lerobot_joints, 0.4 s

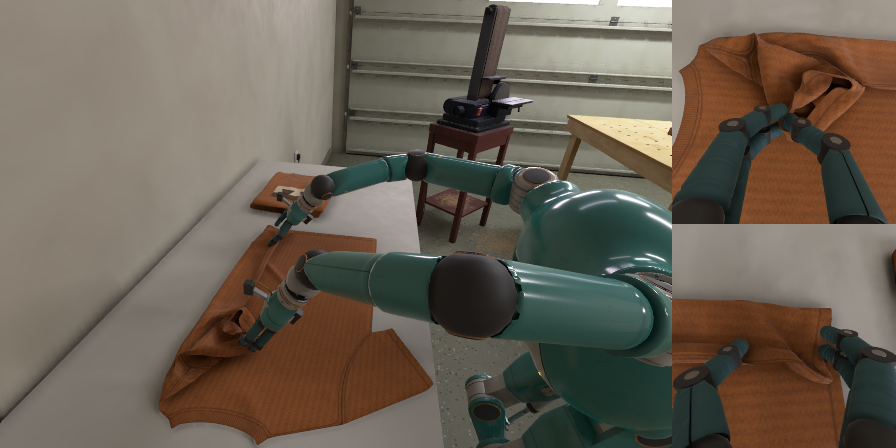R joints 106 57 -79 65 -116 52 -48, 792 -277 30, 63 -7 -77, -1 -100 9, 80, tips 0 -49 146, 12 48 147, -12 48 147. L joints 133 55 -118 86 -104 44 -19, 715 174 53, 58 1 -81, 0 -100 -1, 0, tips 0 6 146, 12 -4 147, -12 -5 147. Torso joints 366. Base. Camera 488 673 622, 10 -87 -49, -99 -14 4
{"right_j1.pos": 105.6, "right_j2.pos": 56.8, "right_j3.pos": -79.4, "right_j4.pos": 64.8, "right_j5.pos": -116.0, "right_j6.pos": 51.8, "right_j7.pos": -47.6, "right_grip.pos": 63, "right_thumb_x.pos": 0.0, "right_thumb_y.pos": -49.2, "right_thumb_z.pos": 145.7, "right_index_x.pos": 11.5, "right_index_y.pos": 47.6, "right_index_z.pos": 146.9, "right_middle_x.pos": -11.5, "right_middle_y.pos": 47.5, "right_middle_z.pos": 146.7, "left_j1.pos": 133.4, "left_j2.pos": 55.2, "left_j3.pos": -117.6, "left_j4.pos": 86.4, "left_j5.pos": -103.7, "left_j6.pos": 44.0, "left_j7.pos": -18.6, "left_grip.pos": 0, "left_thumb_x.pos": 0.0, "left_thumb_y.pos": 5.9, "left_thumb_z.pos": 146.3, "left_index_x.pos": 11.5, "left_index_y.pos": -4.5, "left_index_z.pos": 146.7, "left_middle_x.pos": -11.5, "left_middle_y.pos": -4.8, "left_middle_z.pos": 147.5, "t1.pos": 366.1, "forward.pos": 0.0, "left.pos": 0.0, "turn_left.pos": 0.0}

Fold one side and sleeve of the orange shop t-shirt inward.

{"right_j1.pos": 105.0, "right_j2.pos": 59.9, "right_j3.pos": -79.6, "right_j4.pos": 71.2, "right_j5.pos": -118.1, "right_j6.pos": 52.9, "right_j7.pos": -43.7, "right_grip.pos": 63, "right_thumb_x.pos": 0.0, "right_thumb_y.pos": -49.6, "right_thumb_z.pos": 145.6, "right_index_x.pos": 11.5, "right_index_y.pos": 48.5, "right_index_z.pos": 146.6, "right_middle_x.pos": -11.5, "right_middle_y.pos": 48.4, "right_middle_z.pos": 146.4, "left_j1.pos": 133.7, "left_j2.pos": 58.3, "left_j3.pos": -118.8, "left_j4.pos": 95.0, "left_j5.pos": -117.8, "left_j6.pos": 44.2, "left_j7.pos": -5.4, "left_grip.pos": 0, "left_thumb_x.pos": 0.0, "left_thumb_y.pos": -24.7, "left_thumb_z.pos": 126.0, "left_index_x.pos": 11.5, "left_index_y.pos": 18.0, "left_index_z.pos": 133.8, "left_middle_x.pos": -11.5, "left_middle_y.pos": 19.7, "left_middle_z.pos": 133.0, "t1.pos": 366.1, "forward.pos": 0.0, "left.pos": 0.0, "turn_left.pos": 0.0}
